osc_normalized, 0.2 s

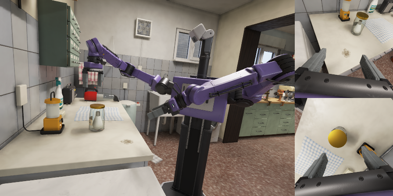R 462 -524 274, 0 -1 -100, 100 0 0, 94. L 457 -139 187, 18 -83 -53, -98 -21 -1, 94. Camera 1074 127 373, -88 -43 -17, -45 89 9

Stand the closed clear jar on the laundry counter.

done
